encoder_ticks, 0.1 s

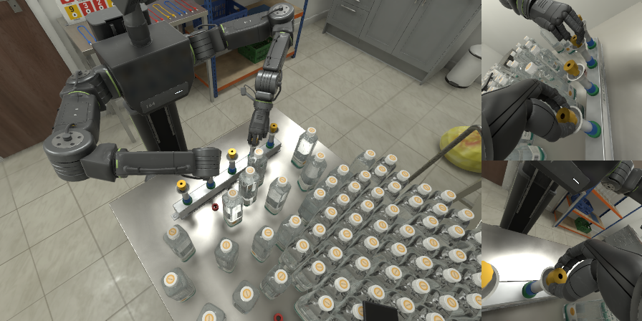R joints 102 26 -105 87 139 -80 -92, 448 -42 167, 1 1 -100, -81 59 0, 20, tips 13 23 105, 20 56 105, 5 56 105, -8 35 47, -18 35 43. L joints 121 62 -123 125 94 -42 6, 447 158 166, 0 1 -100, -59 81 1, 19, tips 14 -23 104, 21 -54 105, 6 -55 105, -8 -35 47, -18 -35 43. Torso joints 684. Base. Camera 831 -242 823, -43 38 -82, 64 77 3
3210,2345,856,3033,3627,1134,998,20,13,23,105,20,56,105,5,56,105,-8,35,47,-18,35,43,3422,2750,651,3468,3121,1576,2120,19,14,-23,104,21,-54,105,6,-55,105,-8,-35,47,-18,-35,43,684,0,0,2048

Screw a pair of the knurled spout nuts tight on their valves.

3210,2344,857,3031,3628,1133,998,5,13,37,101,19,50,103,5,50,103,-8,34,48,-18,35,43,3350,2740,723,3381,3350,1519,1735,4,14,-43,97,19,-43,102,5,-47,102,-9,-35,47,-18,-35,43,684,0,0,2048
